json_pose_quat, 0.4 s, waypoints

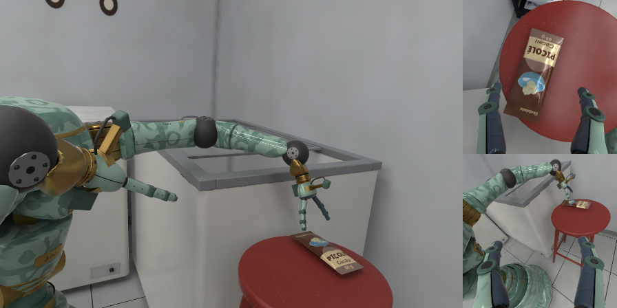R 351 -83 1010, 4 91 -41, 97 -14 -20, 83, tips 0 -50 96, 0 49 97. L 568 321 819, 41 -25 -88, -52 -86 1, 83, tips 0 50 96, 0 -49 97. Camera 569 -399 1142, -29 93 -24, 95 31 6
{"right": {"position": [0.351, -0.083, 1.010], "rotation": [0.416, -0.670, -0.509, -0.347], "gripper": 0.083, "thumb": [0.000, -0.050, 0.096], "index": [0.000, 0.049, 0.097]}, "left": {"position": [0.568, 0.321, 0.819], "rotation": [0.069, 0.934, -0.258, 0.239], "gripper": 0.083, "thumb": [0.000, 0.050, 0.096], "index": [0.000, -0.049, 0.097]}}

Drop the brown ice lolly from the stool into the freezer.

{"right": {"position": [0.352, -0.083, 1.009], "rotation": [0.416, -0.669, -0.509, -0.347]}, "left": {"position": [0.600, 0.315, 0.767], "rotation": [0.056, 0.946, -0.241, 0.208], "thumb": [0.000, 0.051, 0.097]}}
